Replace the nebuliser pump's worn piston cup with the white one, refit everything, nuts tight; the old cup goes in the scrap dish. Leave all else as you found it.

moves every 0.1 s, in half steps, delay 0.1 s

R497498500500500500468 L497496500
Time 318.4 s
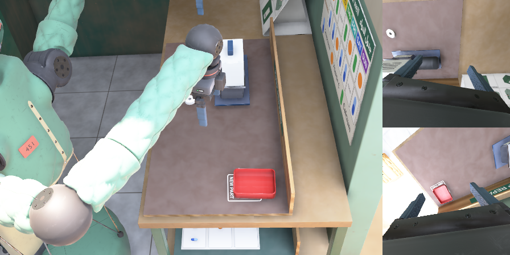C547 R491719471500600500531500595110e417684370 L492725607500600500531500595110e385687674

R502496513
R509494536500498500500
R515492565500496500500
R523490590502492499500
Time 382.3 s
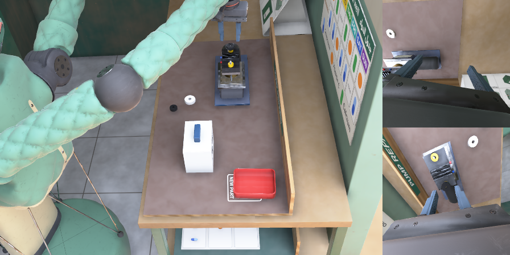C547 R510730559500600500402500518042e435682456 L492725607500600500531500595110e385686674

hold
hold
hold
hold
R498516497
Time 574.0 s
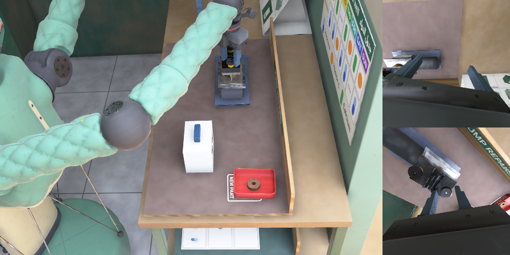C547 R509737540500600500578500437042e440691434 L492725607500600500531500595110e385686674

R497446502500486500500e495486531
R497440507500486500500e494486536
R498444511500478500500
R499444516500472500500
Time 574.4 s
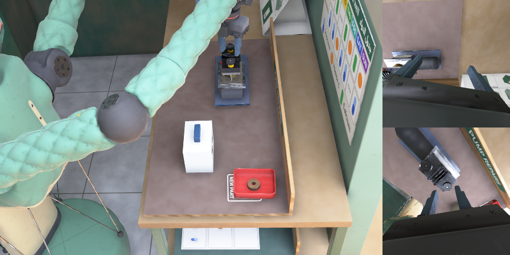C547 R509727542500600499586500449042e439687436 L491725607500600500531500595110e385686674

R498446521500466500500
R499448526502464499500
R498450531502464499500
R499454536500464500500
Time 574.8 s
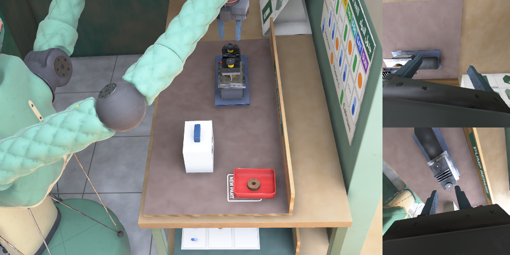C547 R510716547500600500596500471042e438684443 L492725607500600500531500595110e385686674

R498472541500464500500
R500492544500464500500
R500516537500464500500
R498536528500464500500
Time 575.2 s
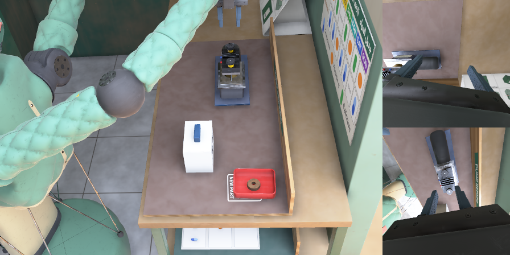C547 R510712556500600500600500497042e437684454 L492725607500600500531500595110e385686674

R498546514502464499500
R497550510502464499500
R497544502499466498500
R495536504500470500500
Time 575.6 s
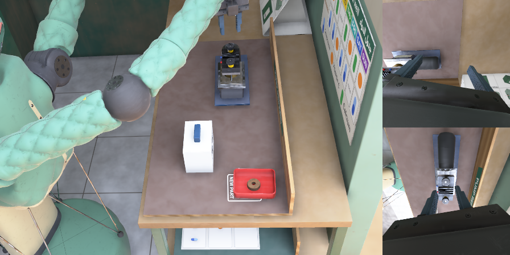C547 R510723559500600500597500523042e439690456 L492725607500600500531500595110e385686674

R496526501500476500500
R496518498500484500500
R496512498500492500500
R498506497
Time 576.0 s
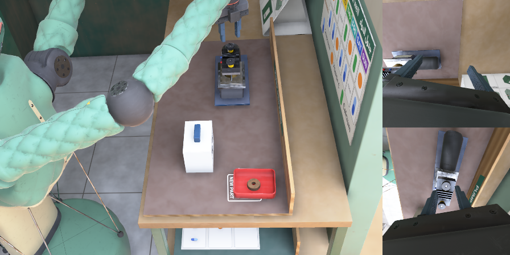C547 R510728559500600500593500538042e440694455 L492725607500600500531500595110e385686674

R496504498
R496502498
R497500500
hold
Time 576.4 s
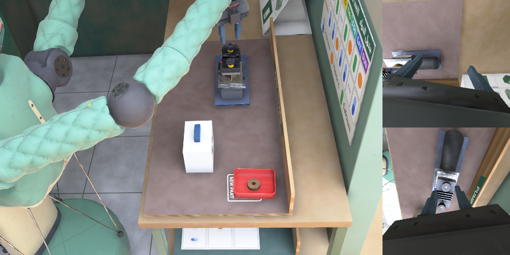C547 R510730559500600500593500538042e441695454 L492725607500600500531500595110e385686674

hold
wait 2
R496516498
R496532498
R496536498
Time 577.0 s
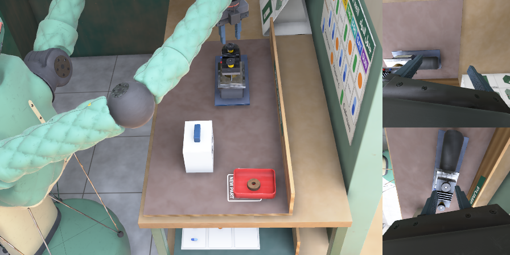C547 R510731559500600500593500538042e441695454 L491725607500600500531500595110e385686674

R497526500
R497512500
hold
hold
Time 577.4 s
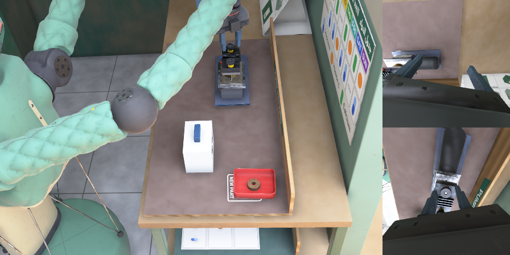C547 R510737560500600500593500538042e442698453 L492725607500600500531500595110e385686674

R498496497502498499460
R498496497502498499460
R498496497500500500460
R497496500
